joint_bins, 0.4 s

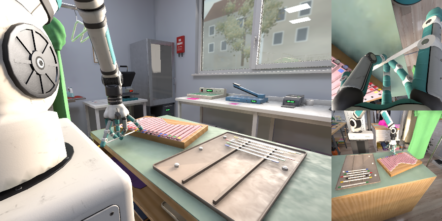R joints -54 37 103 -2 39 -51, 380 437 39, 3 1 -100, -28 96 0, 9, tips 0 -13 147, 109 -36 133, 7 10 147, -7 10 147, -106 -35 135. Torso joints 706. Base. Camera 100 -234 299, 62 75 -21, 77 -64 -2

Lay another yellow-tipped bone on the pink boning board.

139 145 96 126 140 117 0 128 128 128 128 128 128 128 128 128 128 128 128 128 128 128 128 128 128 128
